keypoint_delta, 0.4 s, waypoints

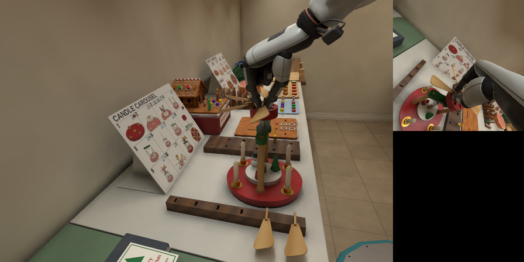R 156 197 592, 1 97 26, -89 -11 44, 0, tips 21 56 177, 24 76 178, 9 64 89, -14 61 80, -31 60 72. Base. Camera 485, -4 41 91, 100 10 0

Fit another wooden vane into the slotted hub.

R490501503514501494510500505t503515495i502485494m500500500r500500499l501500500
